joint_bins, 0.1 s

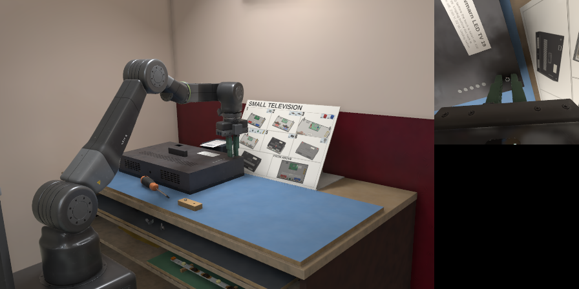R joints -10 54 42 0 85 -66, 732 53 99, -1 0 -100, 97 -24 -1, 15. Torso joints 313. Base. Camera -351 -972 482, 68 70 -23, 71 -71 -4

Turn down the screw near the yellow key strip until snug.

128 128 129 128 127 82 35 128 128 128 128
